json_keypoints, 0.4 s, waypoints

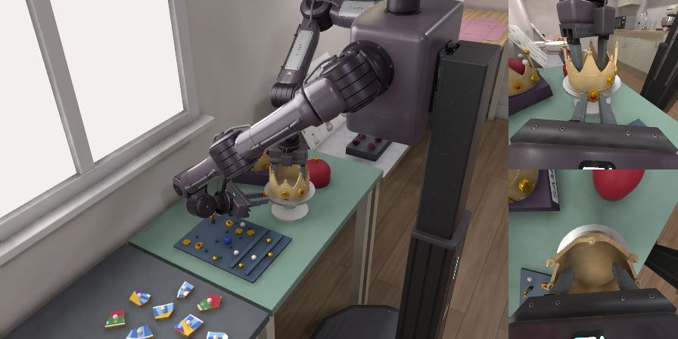R 352 7 120, 0 0 -100, -93 -38 0, 70. L 391 102 98, -41 -87 -27, -89 44 -10, 21. Base. Camera -296 1084 966, 49 -68 -54, -83 -56 -5
{"right": {"points": [352.2, 7.5, 239.5, 394.2, 24.4, 119.6, 310.6, -9.6, 119.5]}, "left": {"points": [440.0, 206.5, 130.5, 373.2, 110.9, 95.7, 409.4, 92.8, 99.6]}, "base": [0.0, 0.0, 0.000]}

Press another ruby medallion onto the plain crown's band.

{"right": {"points": [351.8, 7.2, 239.7, 393.7, 24.1, 119.8, 310.1, -9.8, 119.7]}, "left": {"points": [438.2, 192.1, 127.4, 371.3, 93.7, 102.8, 406.2, 77.5, 102.8]}, "base": [0.1, 0.0, 0.000]}
